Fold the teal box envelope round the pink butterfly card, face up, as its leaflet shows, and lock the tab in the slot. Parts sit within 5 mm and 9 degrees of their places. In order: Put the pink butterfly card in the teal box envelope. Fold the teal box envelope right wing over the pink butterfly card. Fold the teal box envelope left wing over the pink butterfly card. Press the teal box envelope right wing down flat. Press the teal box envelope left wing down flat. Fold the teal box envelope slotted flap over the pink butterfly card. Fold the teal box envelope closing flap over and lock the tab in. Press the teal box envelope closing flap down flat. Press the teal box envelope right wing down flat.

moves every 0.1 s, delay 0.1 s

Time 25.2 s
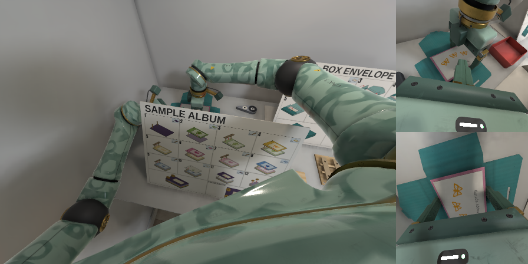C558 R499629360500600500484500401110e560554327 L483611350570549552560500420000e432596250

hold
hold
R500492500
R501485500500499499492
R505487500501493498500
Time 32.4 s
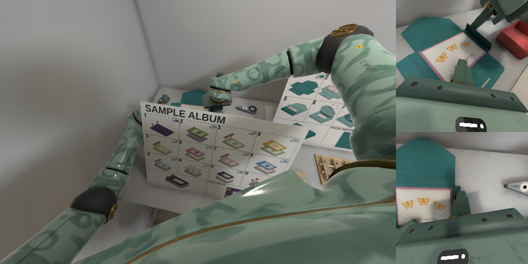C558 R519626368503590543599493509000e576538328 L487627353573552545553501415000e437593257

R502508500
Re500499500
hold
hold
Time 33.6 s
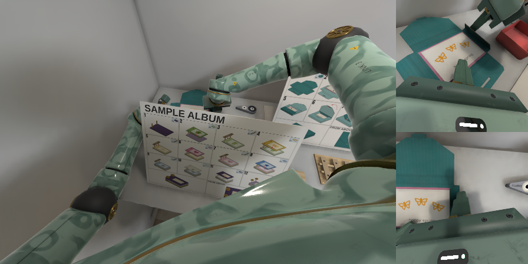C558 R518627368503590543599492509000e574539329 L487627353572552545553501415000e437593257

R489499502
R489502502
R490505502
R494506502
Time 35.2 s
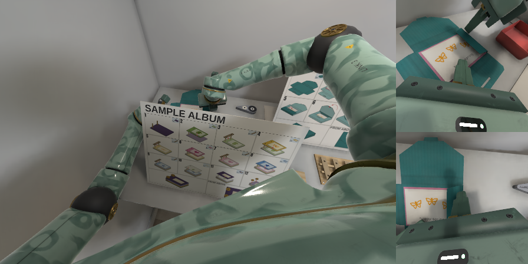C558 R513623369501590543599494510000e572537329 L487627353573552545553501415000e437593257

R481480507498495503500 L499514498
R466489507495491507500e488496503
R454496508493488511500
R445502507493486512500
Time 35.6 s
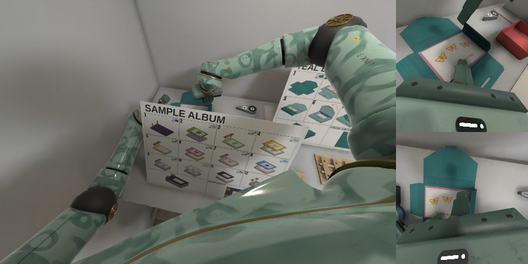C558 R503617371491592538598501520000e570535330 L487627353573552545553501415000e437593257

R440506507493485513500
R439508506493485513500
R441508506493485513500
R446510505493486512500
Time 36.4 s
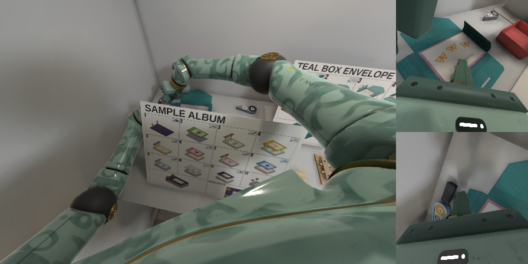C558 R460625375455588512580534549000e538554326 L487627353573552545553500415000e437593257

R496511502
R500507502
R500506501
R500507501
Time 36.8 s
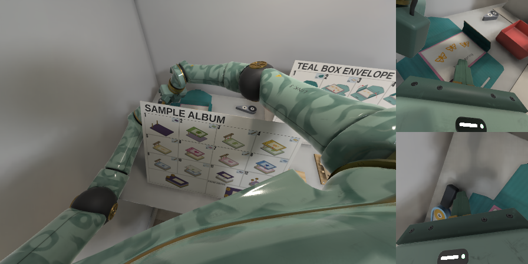C558 R459628376454588513580534550000e536556325 L487627353572552545553501415000e437593257

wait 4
R500503501
R501500501
R503500502500501500500
R505501502500502500500
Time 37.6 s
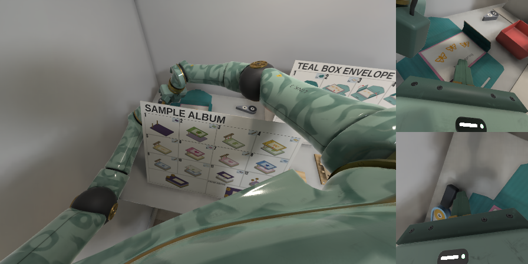C558 R459627375454588513580534549000e536556325 L487627353573552545553500415000e437593257

R505503502
R504503501
R502502501
R502502501
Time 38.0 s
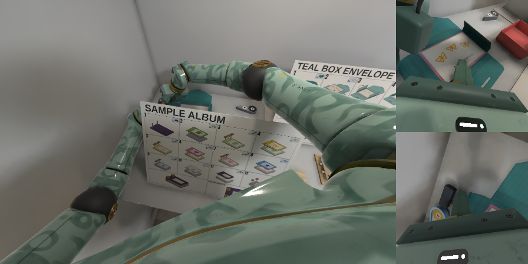C558 R461628376454588514581534548000e539556325 L487627353573552545553500415000e437593257

hold
hold
R502500501
R503498501
R503494501
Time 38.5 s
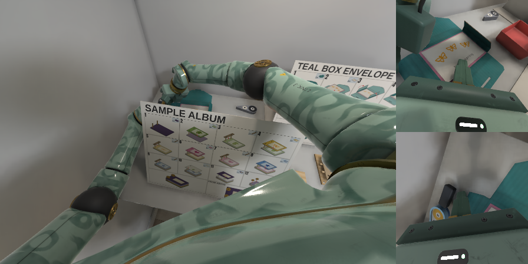C558 R461627376454588514581535548000e539555326 L487627353573552545553500415000e438593257

R504492501
R507491501
R509491500
R513493500
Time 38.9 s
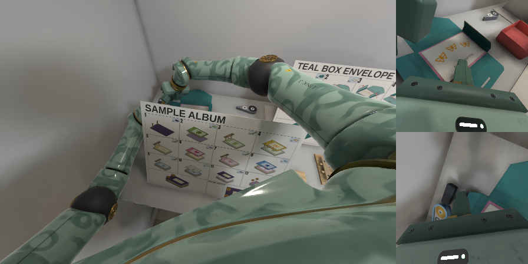C558 R462623375454588514580535548000e542553327 L487627353573552545553500415000e438593257

R516496499
R516501499
R514507499
R508513500
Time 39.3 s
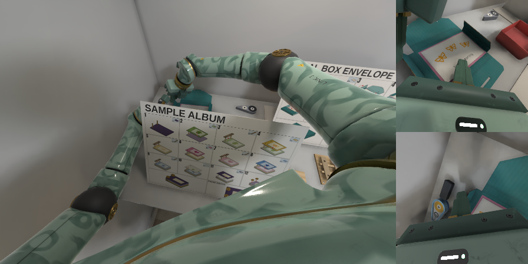C558 R468621375454588514581535548000e549551329 L487627353572552545553501415000e437593257

R502516501
R497513501
R497511501
R498508501
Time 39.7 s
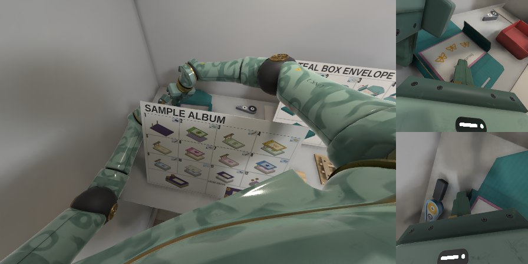C558 R468627375455588513581534548000e547554327 L487627353573552545553500415000e437593257

hold
hold
hold
hold
R501503501
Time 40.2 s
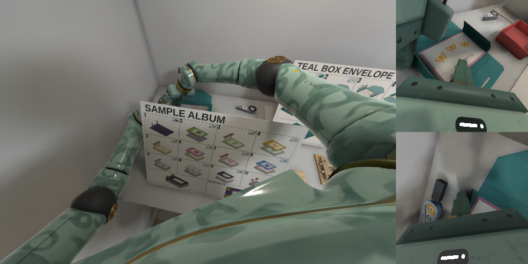C558 R468627375455588513581534548000e547554327 L487627353572552545553501415000e437593257

R502502501
R503501501
R503498501
R504496501
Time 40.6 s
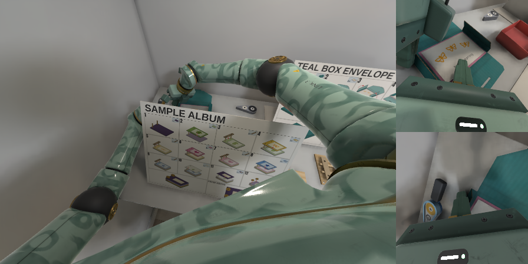C558 R468627375455588513581534548000e548554327 L487627353573552545553500415000e437593257

R505494501
R507493500
R509492500
R511495500
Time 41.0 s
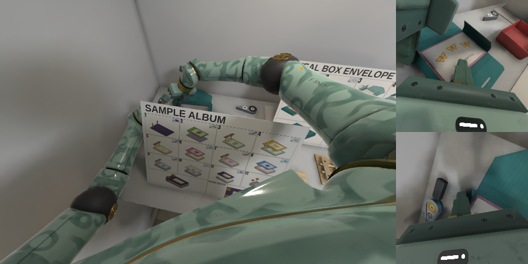C558 R470624374454588514581535548000e552552328 L487627353573552545553500415000e438593257

R513499500
R511505500
R508508500
R505508500
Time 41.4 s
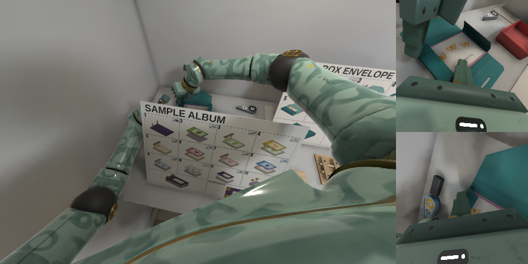C558 R474624374454588514581535548000e555552329 L488627353573552545553500415000e437593257

hold
hold
R501506501
hold
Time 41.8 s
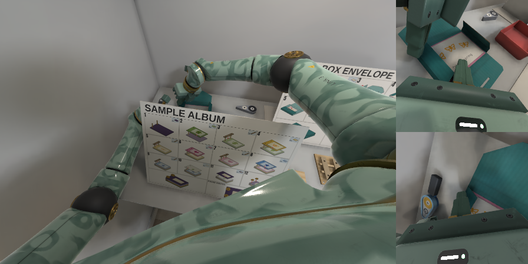C558 R475624374454588514581535548000e556552329 L488627353573552545553500415000e438593257

hold
hold
hold
R499506501
R497506501
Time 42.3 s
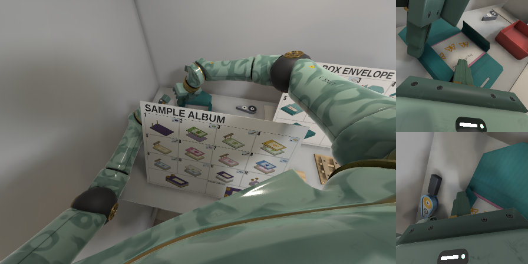C558 R475624374454588514581535548000e556552329 L488627353573552545553500415000e437593257

R497507502
hold
R501507501 L498514500498500503500
R503506501
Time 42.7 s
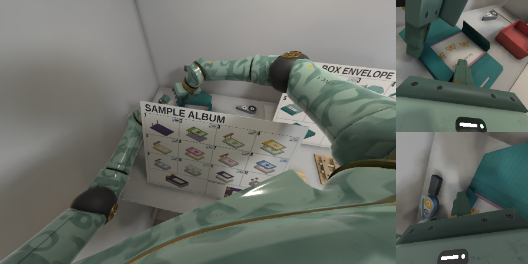C558 R474625374454588513581534548000e555552329 L487627353573552545553500415000e437593257

hold
hold
R500504501
hold
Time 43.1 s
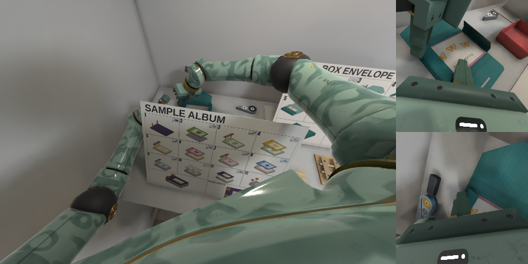C558 R475625374455588513581534548000e556552329 L487627353572552545553501415000e437593257

hold
hold
hold
hold
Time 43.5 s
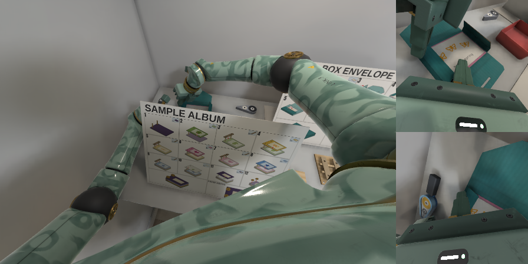C558 R475625374455588513581534548000e556552329 L487627353572552545553501415000e437593257

R501505501
R503506501
hold
hold
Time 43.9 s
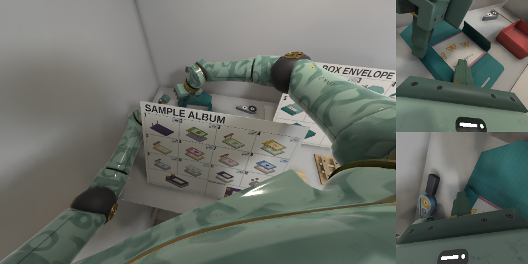C558 R476626374455588513581534548000e557553329 L487627353572552545553501415000e437593257

R497502501
R493500502
R490500502
R489500502
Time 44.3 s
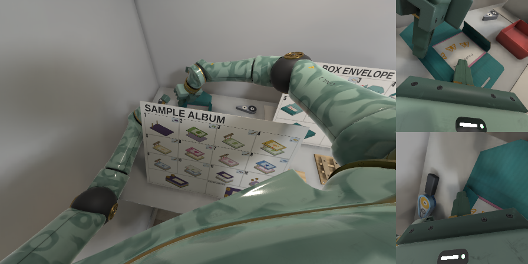C558 R475626374455588513581534548000e556552329 L487627353572552545553501415000e437593257

R492496502
R496489502500500500510
R500478502499502499508
R504472501498504498516
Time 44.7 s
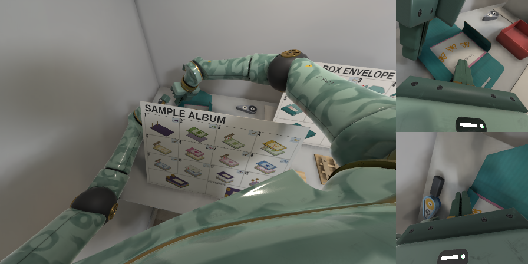C558 R473623374455588513581534548010e554551329 L488627353573552545553501415000e437593257

R512481500496508496500
R520494499494512493536
R525501499492515492500
R526501498492515492521
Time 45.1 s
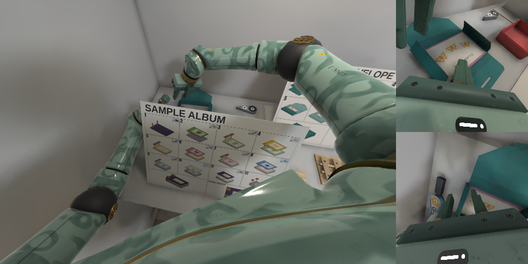C558 R479615374463592513589531534047e558543330 L487627353572552545552501415000e437593257

R527501498492515492500
R527502498492515491521
R526502498491515491500
R526501497492515492520
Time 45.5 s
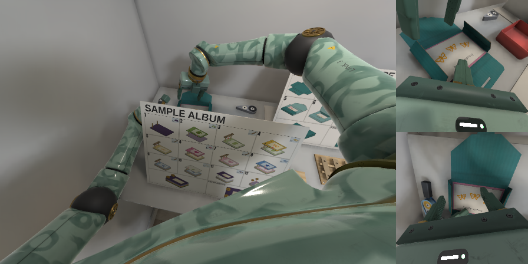C558 R490615372477597509597522510090e561540331 L487627353572552545553501415000e437593257

R526501497492515492500
R524502497492514492500
R514508499495509497500
R503514501499504502500
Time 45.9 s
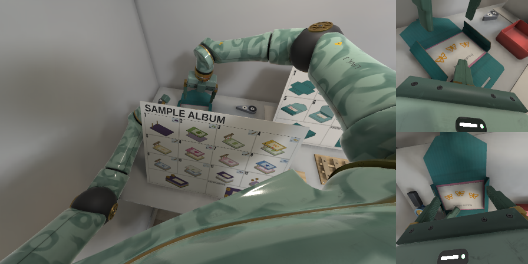C558 R500616371488599502598512487110e563539331 L487627353572552545553501415000e437593257

R493513502500501502500
R487508503
R484505503500499502500
R485506503501500505500
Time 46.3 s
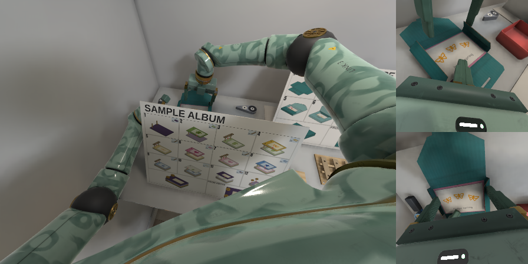C558 R498620371486599502598515486110e561541330 L487627353572552545553501415000e437593257

R489507502501500508500
R493506501501500508500
R496504501501500505500
hold
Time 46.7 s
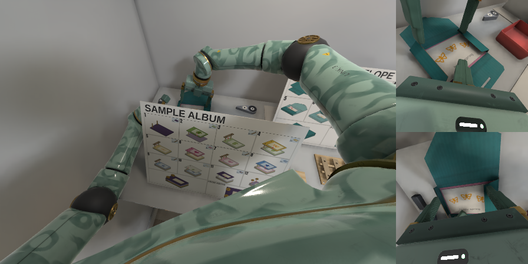C558 R493622372477597503596523486110e561545330 L487627353572552545553501415000e437593257

R499501502500500501500
hold
hold
hold
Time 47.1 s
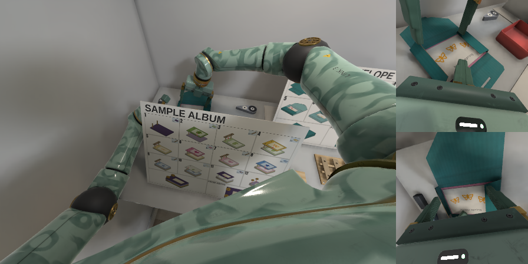C558 R493622372475597504596525486110e561545330 L487627353572552545553501415000e437593257

hold
hold
R501502501
hold
hold
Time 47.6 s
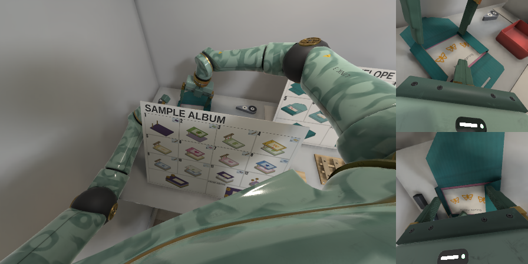C558 R493622372475597504596525486110e562545330 L487627353572552545553501415000e437593257

hold
hold
R497502501499500498500
R495503501499500496500
R496505501499500494500
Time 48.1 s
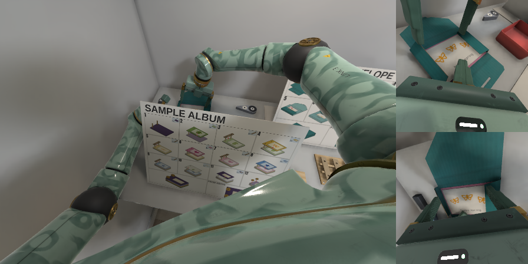C558 R493623372476597504596524486110e560545330 L487627353572552545553501415000e437593257

R500506501499500492500
R503506501499499492500
R503506501499499492500
R503507500498500490500
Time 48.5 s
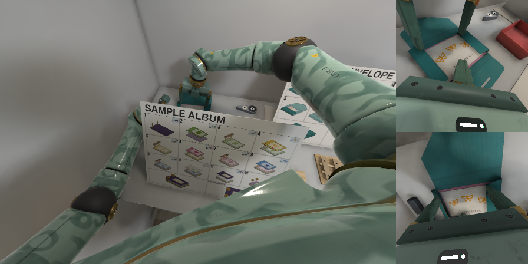C558 R493624372487599502598513486109e552545330 L487627353572552545553501415000e437593257

R503509500498500489500
R502510500499500492500
R502511500499500496500
R502510500
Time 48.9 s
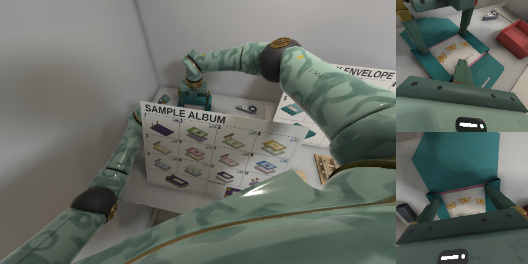C558 R494627372499600501599501486110e545546329 L487627353572552545553501415000e437593257

R503509500499500499494
R503509500
R504510500
hold
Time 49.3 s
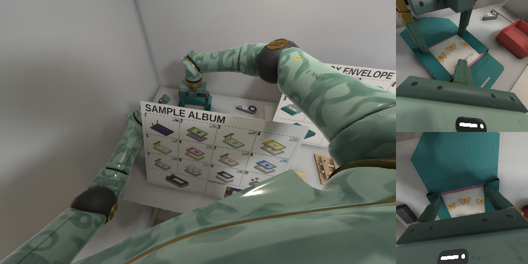C558 R494627372499600500599501486104e545546330 L487627353572552545553501415000e437593257

hold
hold
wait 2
R504509500
R505509500
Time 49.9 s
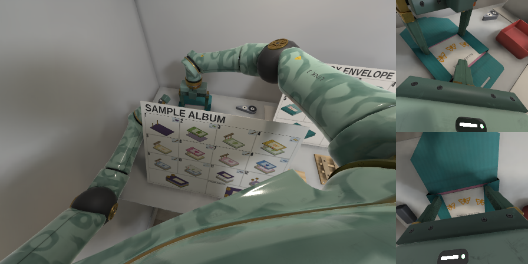C558 R494627372499600500599501486103e546546330 L487627353572552545553501415000e438593257

hold
hold
hold
hold
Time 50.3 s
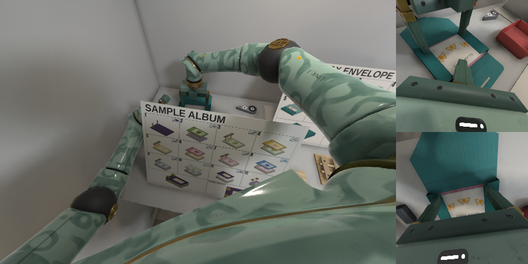C558 R494627372499600500599501486103e546546330 L487627353572552545553501415000e438593257

hold
R503510500 L499501499
R502511500 L499491497497499502500
L494488489499496499500
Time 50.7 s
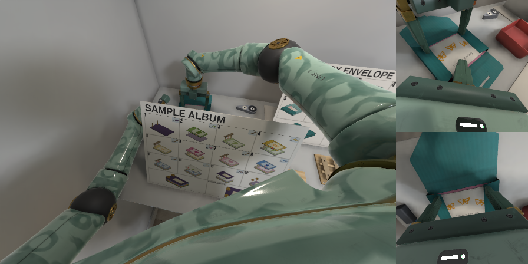C558 R494627372499600500599501486104e546545329 L487625352571554545553500415000e436593256

R502511500500500499500 L488493478500493496500
L483498471500491495500
L483499470500491494500e495521455
L482499470500491494500e498518455
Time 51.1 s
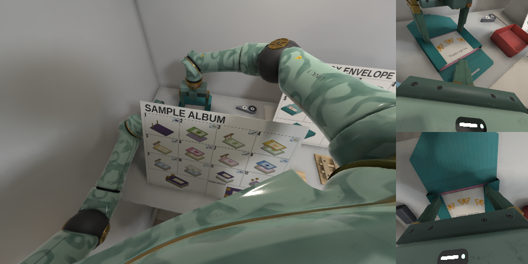C558 R494627372499600500599501486104e546546329 L481623341569549553562497422000e432602241

L483501471501492494500
L488507477501495495500
L493512485501497496500
L497513493
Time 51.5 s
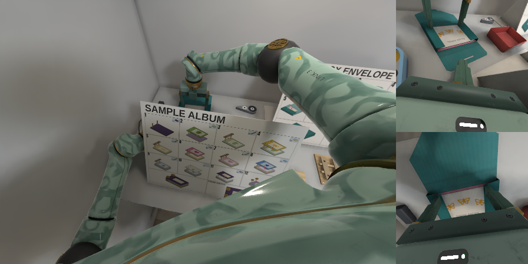C558 R494627372499600500599501486104e546546329 L476625331567544560568494427000e432607226

L499512498
hold
L500504501
hold
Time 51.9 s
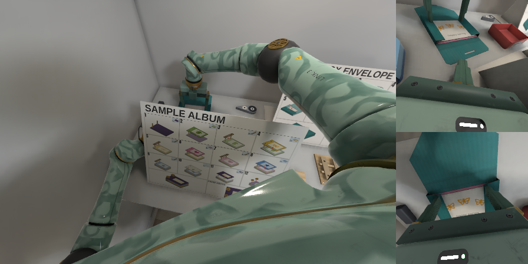C558 R494627372499600500599501486104e546546329 L476628331568543560569493427000e433607225

hold
hold
L500503501
L500504501
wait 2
L500501501
L500499501
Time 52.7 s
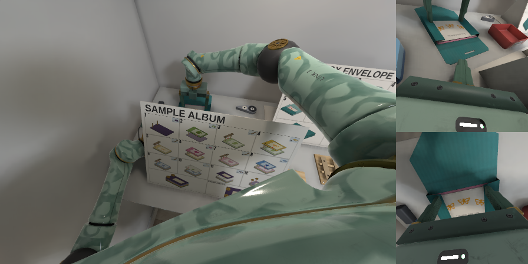C558 R494627372499600500599501486104e546546329 L476628331568543560569494427000e433607225

L501499504
L501501507500499500500
L501502508
L501501506
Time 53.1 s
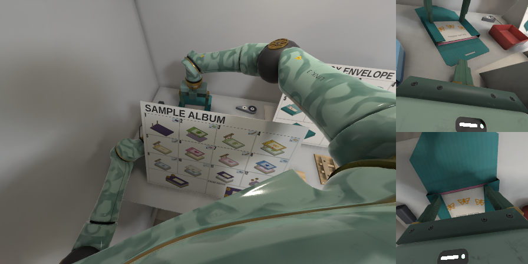C558 R494627372499600500599501486104e546546329 L476628332567543560569493428000e433607226

L501501504
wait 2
L500499503
L500496504
L500492504
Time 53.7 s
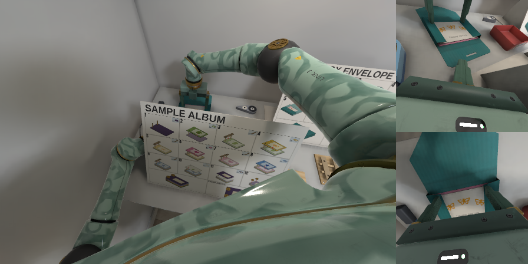C558 R494627372499600500599501486104e546546330 L476628333567543560569493428000e433607227

L501489505499500501500
R502511500 L501488507497500503500
L501487509496500504500
L502486513496499505500
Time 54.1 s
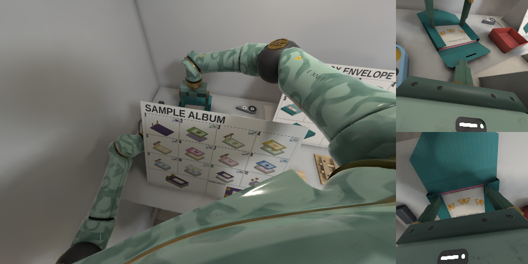C558 R494627372499600500599501486104e546546330 L476624334566546559569493428000e432606229

L503487517496499505500
L504489522496500505500
L504493524496500504500e494487531
L504500524497500503500
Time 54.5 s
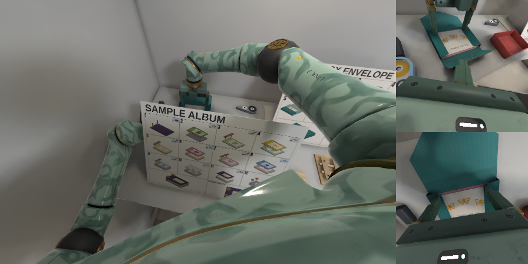C558 R494627372499600501599501486103e546546330 L477617340562554556570494429000e430601241

L503508521
L502519510
L500524501
L499525495
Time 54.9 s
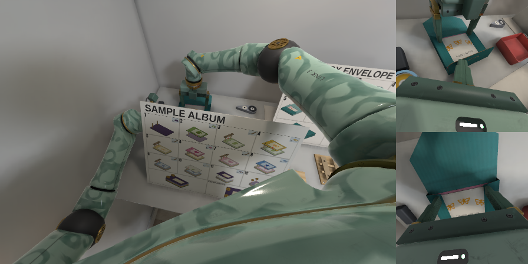C558 R494627372499600500599501486104e546546329 L478621346561556555570493429000e431600244

L499521496
L500514498
L500506500
hold
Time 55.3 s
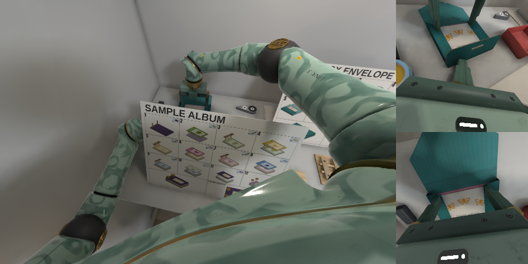C558 R494627372499600500599501486103e546546329 L478627344561556556570494429000e431601242

hold
L500502502
hold
hold
L500502504
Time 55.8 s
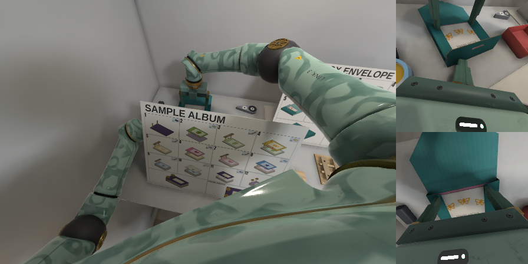C558 R494627372499600500599501486103e546546329 L478628344561556556570494429000e431601242

L500502506
L501500507
L500497506
L500495506
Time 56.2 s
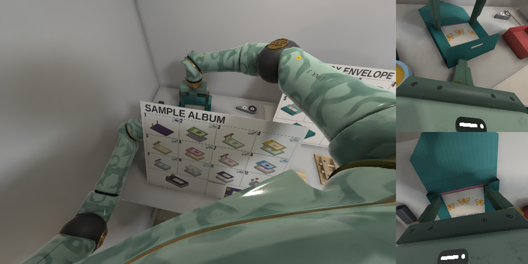C558 R494627372499600500599501486103e546546330 L478628345561556555570493429000e431600244

L501495507
L501496508
L501496509
L501497510
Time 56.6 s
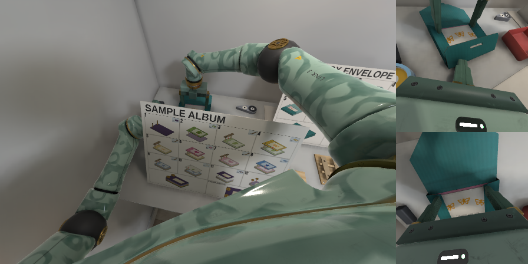C558 R494627373499600501599501485103e546546330 L478626346561557555570493429000e431599245

L501498511
L501497509
L501495507500500500510
L501496508500500500507
